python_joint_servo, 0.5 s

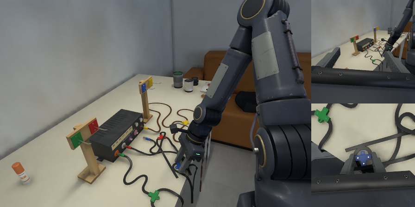R joints -68 -24 -132 137 11 -1 94, 236 -420 796, 42 1 -91, 0 -100 -1, 39. L joints 4 5 -8 123 70 78 38, 359 80 1137, 13 -99 -7, -97 -11 -22, 110. Torso joints 484. Camera 361 14 1315, -11 -87 -49, -98 17 -8
right.servo_j([-1.193, -0.420, -2.309, 2.397, 0.189, -0.010, 1.638])
right.gripper.move(0.039)
left.servo_j([0.066, 0.084, -0.132, 2.149, 1.214, 1.366, 0.660])
left.gripper.move(0.110)
torso.move(0.484)

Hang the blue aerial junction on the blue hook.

right.servo_j([-0.965, -0.205, -2.032, 2.312, 0.334, 0.265, 1.658])
right.gripper.move(0.029)
